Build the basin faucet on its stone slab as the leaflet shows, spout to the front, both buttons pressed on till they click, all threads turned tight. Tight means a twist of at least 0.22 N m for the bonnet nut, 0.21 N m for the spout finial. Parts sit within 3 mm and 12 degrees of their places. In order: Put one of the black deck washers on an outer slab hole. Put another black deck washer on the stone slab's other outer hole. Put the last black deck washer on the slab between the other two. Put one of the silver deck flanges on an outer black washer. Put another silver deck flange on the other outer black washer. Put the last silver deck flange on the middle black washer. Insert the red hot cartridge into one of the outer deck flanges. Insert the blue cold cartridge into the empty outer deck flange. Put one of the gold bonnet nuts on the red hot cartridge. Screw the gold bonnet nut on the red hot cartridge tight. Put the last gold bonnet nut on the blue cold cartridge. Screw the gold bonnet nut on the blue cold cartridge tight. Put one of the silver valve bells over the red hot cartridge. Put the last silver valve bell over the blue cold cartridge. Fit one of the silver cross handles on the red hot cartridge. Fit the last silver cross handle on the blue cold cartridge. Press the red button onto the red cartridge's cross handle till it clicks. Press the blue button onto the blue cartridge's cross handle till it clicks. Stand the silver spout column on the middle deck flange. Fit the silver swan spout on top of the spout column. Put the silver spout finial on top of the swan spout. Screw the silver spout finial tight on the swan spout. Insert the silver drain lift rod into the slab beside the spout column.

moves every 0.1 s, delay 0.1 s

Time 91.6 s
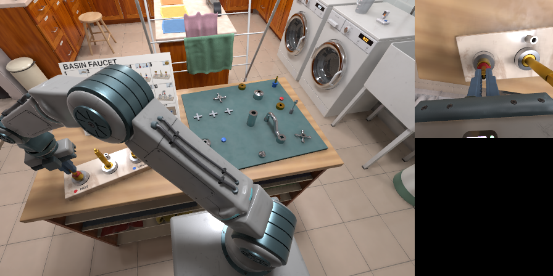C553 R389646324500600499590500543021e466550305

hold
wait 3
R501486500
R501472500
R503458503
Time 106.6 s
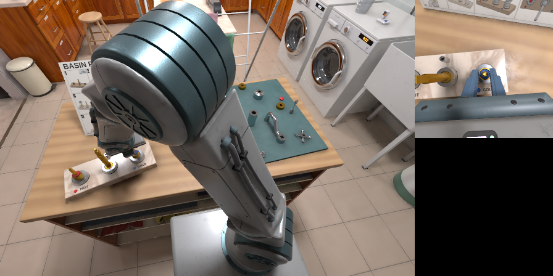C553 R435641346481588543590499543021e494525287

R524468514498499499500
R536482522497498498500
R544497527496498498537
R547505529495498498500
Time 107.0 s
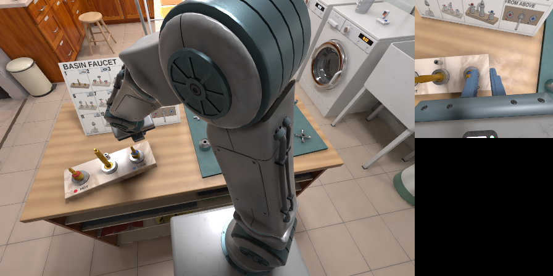C553 R446631353481590539589499545022e507520288

R548506530496498498500
R549506529496498498500
R548506529496497498500
R548506529496497497500
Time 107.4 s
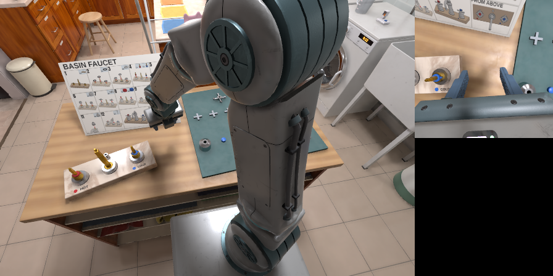C553 R466633365482593533588500547058e515519294

R549506530496498497500
R549506529496498497500
R549506529496498498500
R548505529496498498500
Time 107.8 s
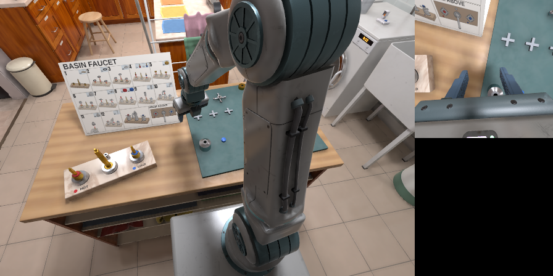C553 R487636378485595526586500550058e522520302

R548505529496498497500
R549506529497498497500
R549506529497498497500
R549506528496498497500
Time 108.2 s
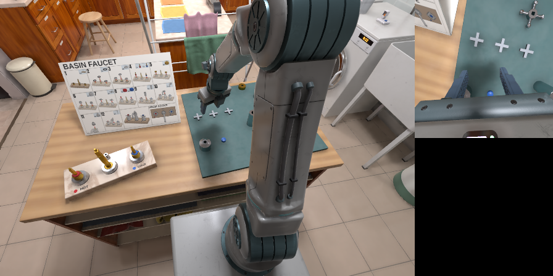C553 R507638390487597521585500553058e528524311

R550506527496498497500
R551506525496498498500
R551505524497498498500
R551505522497498497500
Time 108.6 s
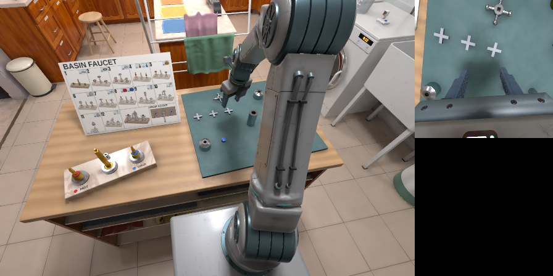C553 R528641401489598514583501556058e535529322

R552506521496498497500
R554506519496498497500
R555506518497498497500
R554505516497498497500
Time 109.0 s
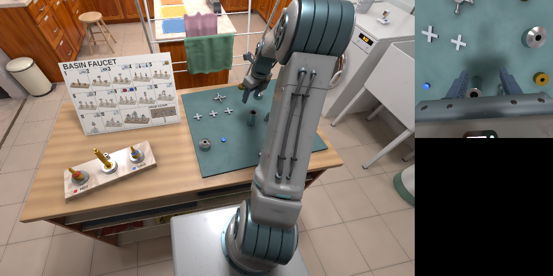C553 R551643410493599508581501558058e544536331

R554505515497498497500
R555505513497498497500
R555506511496498497500
R552511510497498497500
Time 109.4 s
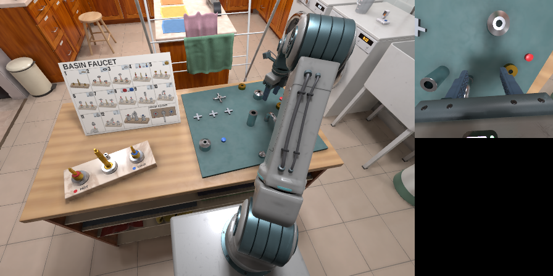C553 R574645416497600503579501561058e553545338

R545517510498498498500
R527522506499499498500
R511523502499500499500
R501515501
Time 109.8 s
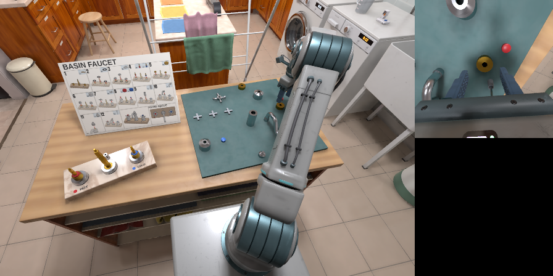C553 R589653420499600499578501563058e561556345

hold
R500500500
hold
R500502500
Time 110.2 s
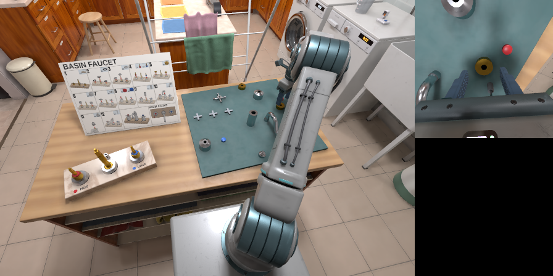C553 R590656420499600499578501562058e562558346

R500510500
R500518500
R500521500
R500518500500500500489
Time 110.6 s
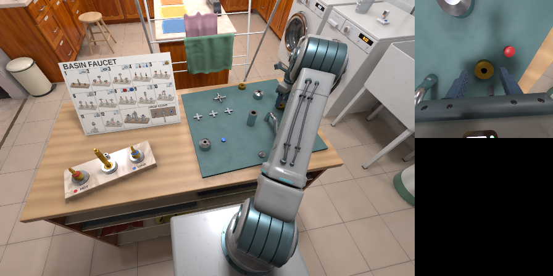C553 R590661420499600499578501562058e563560347

R500510499
R500504499
R500501500
hold
